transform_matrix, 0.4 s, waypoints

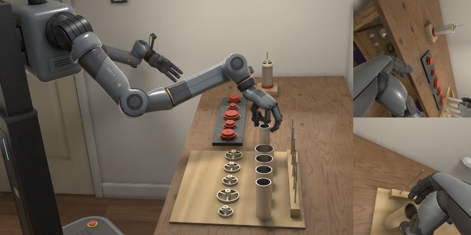R 513 -633 132, 0 0 -100, 27 -96 0, 48, tips 17 15 123, 27 79 124, 6 79 124, -13 40 67. L 632 95 137, -33 -94 3, -68 26 68, 96, tips 17 13 122, 29 -106 123, 6 -107 125, -18 -107 121. Base. Camera -513 -1656 821, 50 76 -41, 81 -58 -8
right matrix: 0.964 0.266 -0.003 0.513 0.266 -0.964 0.000 -0.633 -0.003 -0.001 -1.000 0.132; gripper: 0.048; thumb: 0.017 0.015 0.123; index: 0.027 0.079 0.124; middle: 0.006 0.079 0.124; ring: -0.013 0.040 0.067
left matrix: 0.653 -0.680 -0.334 0.632 -0.209 0.262 -0.942 0.095 0.728 0.685 0.029 0.137; gripper: 0.096; thumb: 0.017 0.013 0.122; index: 0.029 -0.106 0.123; middle: 0.006 -0.107 0.125; ring: -0.018 -0.107 0.121
base: 0.000 0.000 0.000

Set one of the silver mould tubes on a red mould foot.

right matrix: 0.964 0.266 -0.003 0.513 0.266 -0.964 -0.001 -0.633 -0.003 0.000 -1.000 0.124; gripper: 0.036; thumb: 0.017 0.021 0.123; index: 0.026 0.072 0.124; middle: 0.006 0.072 0.124
left matrix: 0.653 -0.680 -0.334 0.632 -0.209 0.263 -0.942 0.095 0.728 0.685 0.029 0.137
